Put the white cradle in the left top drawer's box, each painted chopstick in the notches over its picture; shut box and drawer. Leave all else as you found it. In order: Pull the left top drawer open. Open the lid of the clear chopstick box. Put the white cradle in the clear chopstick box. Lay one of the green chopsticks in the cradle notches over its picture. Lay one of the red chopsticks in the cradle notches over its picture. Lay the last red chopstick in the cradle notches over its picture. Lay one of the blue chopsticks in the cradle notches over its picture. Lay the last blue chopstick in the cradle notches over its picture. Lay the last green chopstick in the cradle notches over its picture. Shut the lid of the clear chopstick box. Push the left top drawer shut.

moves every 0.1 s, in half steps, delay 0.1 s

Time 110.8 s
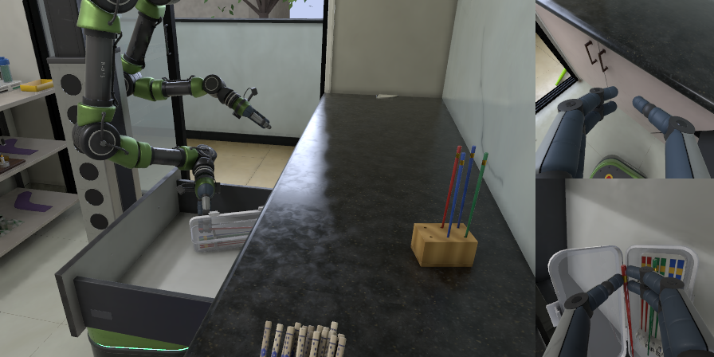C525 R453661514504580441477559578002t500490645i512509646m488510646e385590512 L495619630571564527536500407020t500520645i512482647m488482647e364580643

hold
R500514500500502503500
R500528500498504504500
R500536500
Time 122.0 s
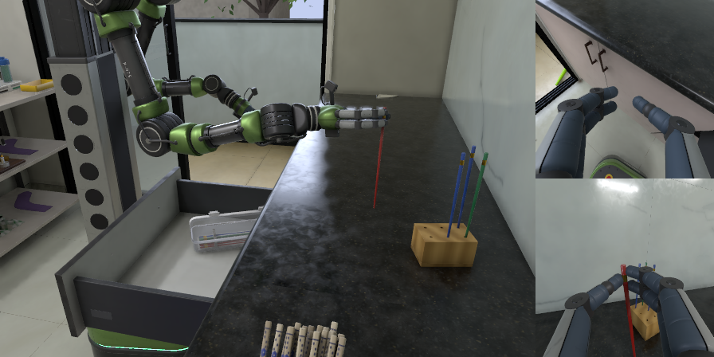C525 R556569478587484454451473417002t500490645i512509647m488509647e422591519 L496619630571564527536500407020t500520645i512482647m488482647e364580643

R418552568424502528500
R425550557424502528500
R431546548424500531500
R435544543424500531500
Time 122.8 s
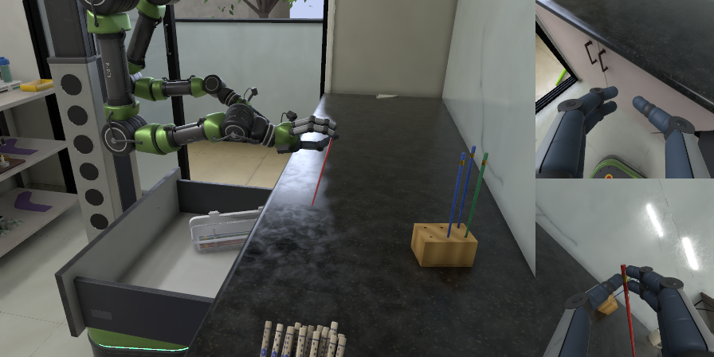C525 R535584494594481471473408473002t500490645i512509647m488509647e397593528 L496619630571564527536500407020t500520645i512482647m488482647e364580643

R442536533425492530500
R441536531425490530500
R442534533425488530500
R445532530430488529500
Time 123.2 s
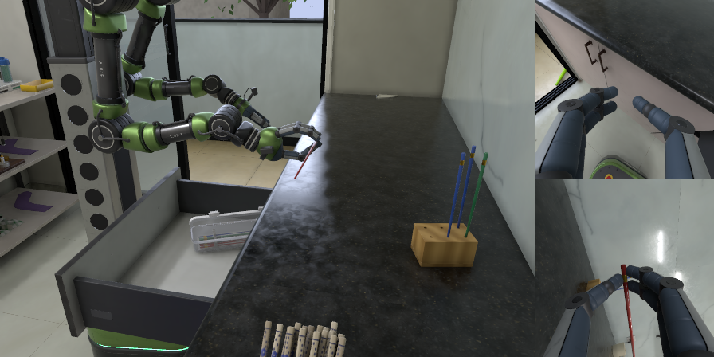C525 R526590499598487482488401508002t500490645i512509647m488509647e387592530 L496619630571564527536500407020t500520645i512482647m488482647e364580643

R461522521449490522500
hold
R492504503
hold
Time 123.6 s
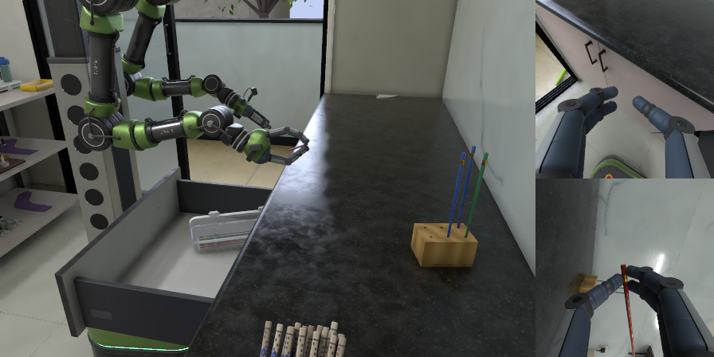C525 R522593502599493489497404529002t500490645i512509647m488509647e382591531 L495619630571564527536500407020t500520645i512482647m488482647e364580643

hold
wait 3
R502500499
hold
hold
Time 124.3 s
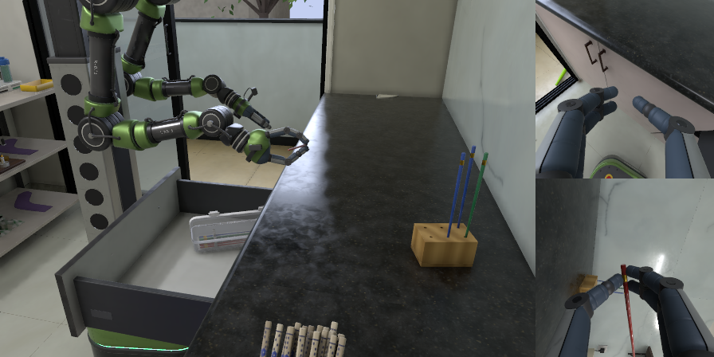C525 R522593502599493489497404529002t500490645i512509647m488509647e382591531 L495619630571564527536500407020t500520645i512482647m488482647e364580643

hold
hold
R480510510477494509500
R461520518454488522500
R446530527435482530500
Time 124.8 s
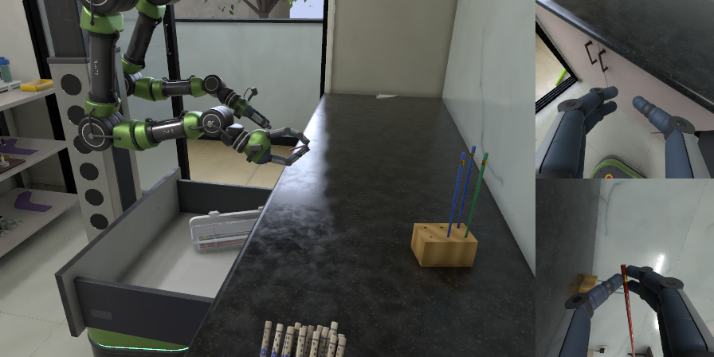C525 R520594503600496492500408538002t500490645i512509647m488509647e380590531 L496619630571565527536500407020t500520645i512482647m488482647e364580643

R439532532430480534500
R438534531430478534500
R438534531432474535500
R437534529433472537500
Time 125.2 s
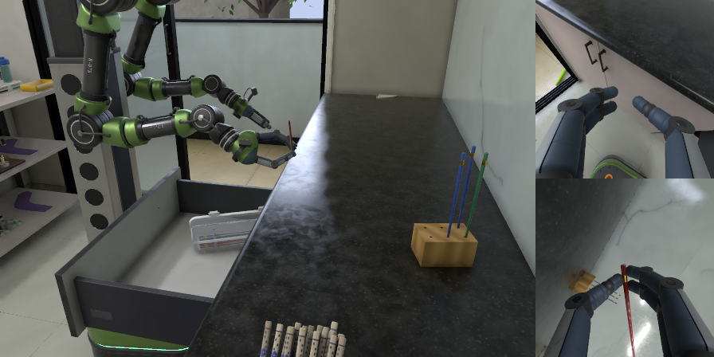C525 R510600508599515502509430571002t500490645i512509647m488509647e371587531 L495619630571564527536500407020t500520645i512482647m488482647e364580643

R434536528436470537500
R431536528436468537500
R429538528437466539500
R427538526438464541500
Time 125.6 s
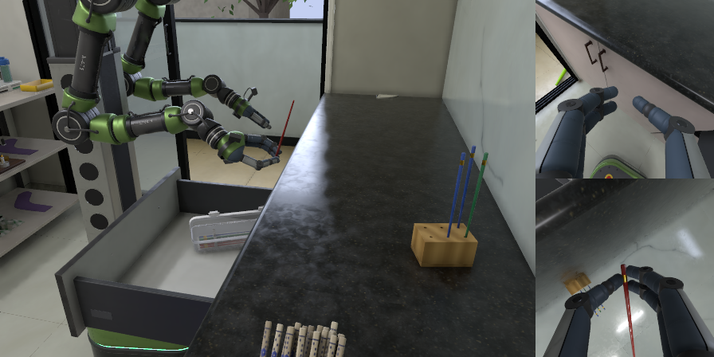C525 R499607513592538510505462593002t500490645i512509647m488509647e363584529 L495619630571564527536500407020t500520645i512482647m488482647e364580643

R426540524442464543500
R423542524445462543500
R421544521446460545500
R415548520448458548500
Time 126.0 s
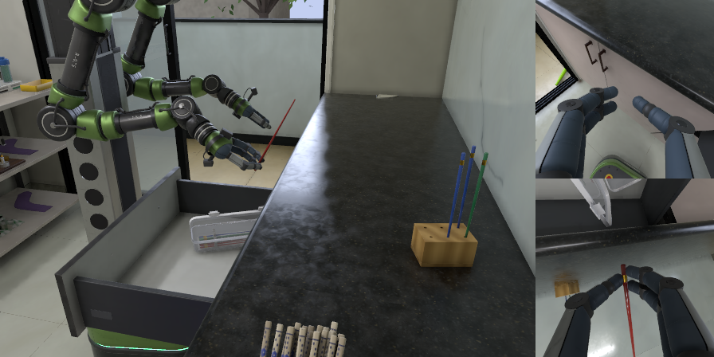C525 R486614517577562512490494599002t500490645i512509647m488509647e355580524 L495619630571564527536500407020t500520645i512482647m488482647e364580643

R414554518449458549500
R410564516455460553500
R406576514458464558500
R402592508465472563500
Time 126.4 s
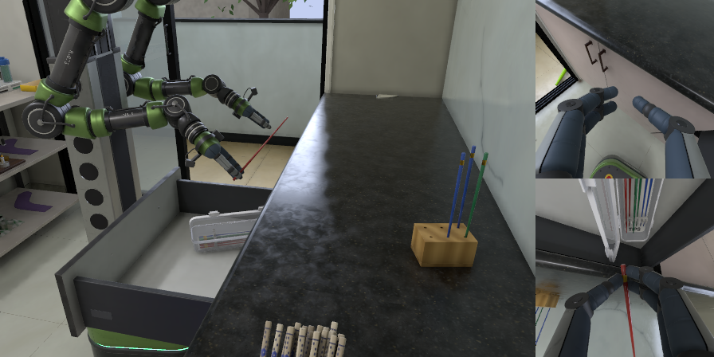C525 R473623519557582508469512594002t500490645i512509647m488509647e351577517 L495619630571564527536500407020t500520645i512482647m488482647e364580643

R400608502468484568500
R404618491470506567500
R414622481468526561500
R436614477467542549500
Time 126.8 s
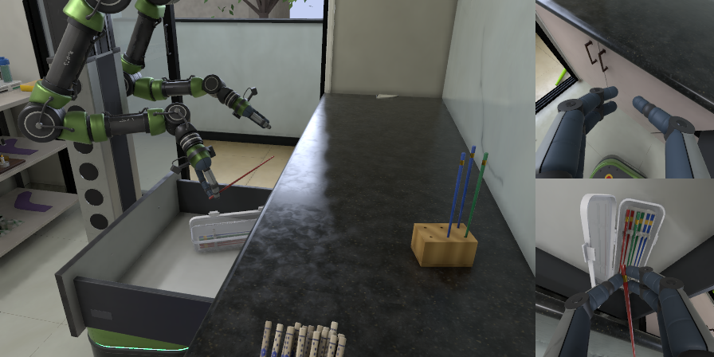C525 R456641519523597494458515589002t500490645i512509647m488509647e357579509 L495619630571564527536500407020t500520645i512482647m488482647e364580643

R463600480466548538500
R496580491473538525500
R520560500482524516500
R522538503
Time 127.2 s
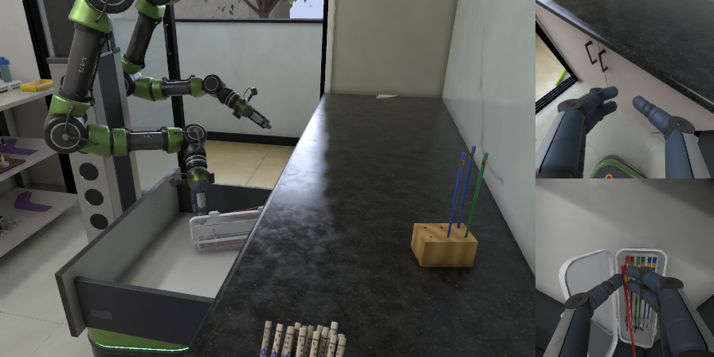C525 R450657515499597475475525594002t500490645i512509647m488509647e372587512 L495619630571564527536500407020t500520645i512482647m488482647e364580643

R517518503
hold
hold
hold
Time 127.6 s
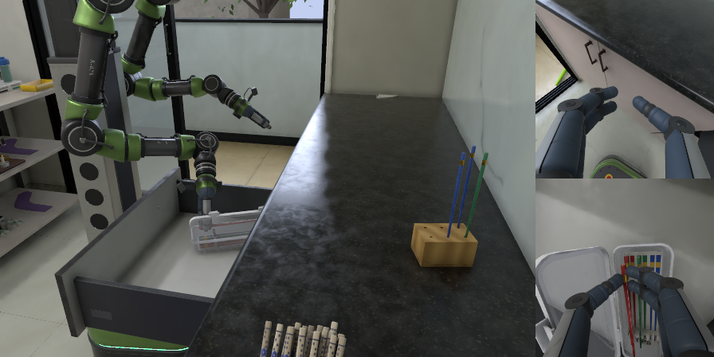C525 R452660516496596472477526594002t500490645i512509647m488509647e375588514 L495619630571564527536500407020t500520645i512482647m488482647e364580643

R500508500499502508500m500492496
R500516500498506514500
R501524502496508518500
R501526502496508518500
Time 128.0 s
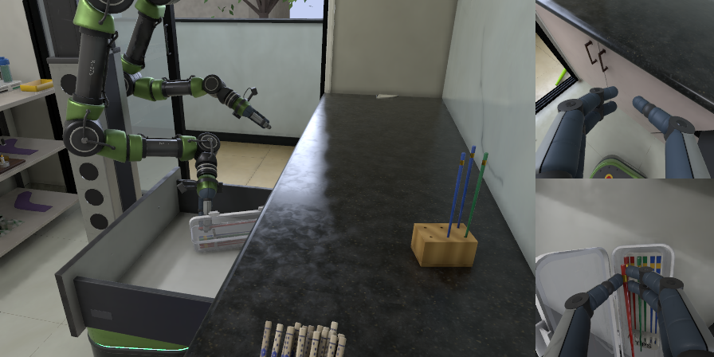C525 R452662516491596472478526594001t500490645i512509647m488509646e378589516 L495619630571564527536500407020t500520645i512482647m488482647e364580643

R501526502
R500524500
R500516500500500503500
hold
